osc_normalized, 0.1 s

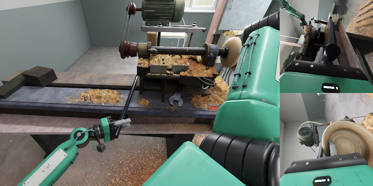R 342 -1001 337, 94 -10 -34, -34 0 -94, 21. L 447 -263 63, -25 -96 -11, -2 11 -99, 23. Camera 120 -60 559, 59 -50 -63, -65 -76 0

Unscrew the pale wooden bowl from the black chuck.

[0.000, 0.000, 0.000, 0.000, 0.000, 0.000, 1.00, 0.009, 0.001, 0.060, -0.025, 0.057, 0.000, 1.00]
